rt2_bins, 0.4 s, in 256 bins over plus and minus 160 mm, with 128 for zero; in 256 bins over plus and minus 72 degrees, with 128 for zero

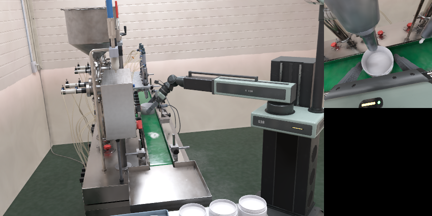R 218 -838 133, 51 -51 -69, -71 -71 0, 110. Camera 1861 621 824, -74 -60 -30, -62 79 -5

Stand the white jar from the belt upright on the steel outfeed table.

0 129 126 126 129 129 128 53
